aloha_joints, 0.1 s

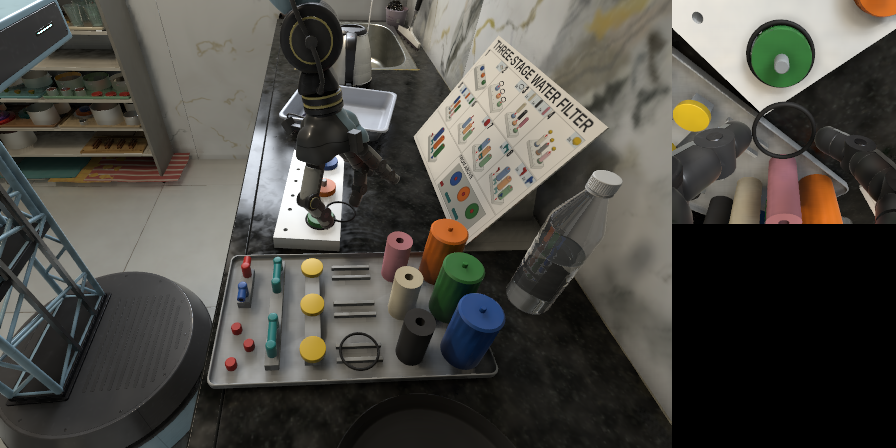R joints 2 45 -8 114 -5 11 -44, 690 -130 90, 16 -14 -98, 75 66 3, 50, tips 0 -38 176, 30 117 164, 0 35 178, -30 117 164. Torso joints 626. Base. Camera 618 -618 516, 9 72 -69, 99 -10 3
[0.040, 0.778, -0.141, 1.989, -0.080, 0.198, -0.771, 0.33, 0.000, -0.038, 0.176, 0.030, 0.117, 0.164, 0.000, 0.035, 0.178, -0.030, 0.117, 0.164, 0.626, 0.000, 0.000, 0.000]

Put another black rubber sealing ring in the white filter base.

[-0.069, 0.755, -0.163, 2.029, -0.070, 0.191, -0.715, 0.32, 0.000, -0.038, 0.176, 0.030, 0.122, 0.159, 0.000, 0.035, 0.177, -0.030, 0.122, 0.159, 0.626, 0.000, 0.000, 0.000]
